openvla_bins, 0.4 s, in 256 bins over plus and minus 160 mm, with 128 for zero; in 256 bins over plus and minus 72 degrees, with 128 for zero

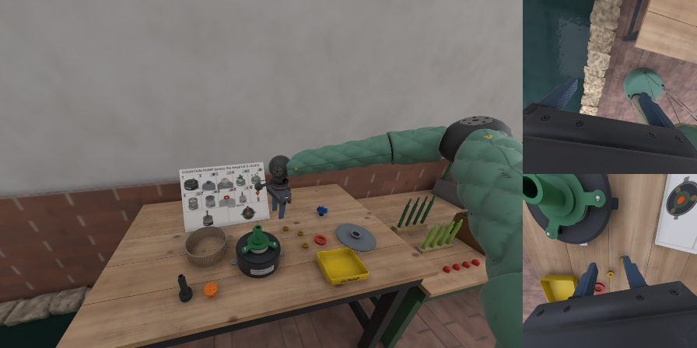R 70 161 776, 0 90 44, -42 -40 81, 46. L -633 220 225, 0 90 44, 98 -9 19, 110. Base. Camera 641, 0 -90 -44

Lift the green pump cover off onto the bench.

86 126 70 128 176 151 106 128 128 128 128 128 128 255 128 128 128
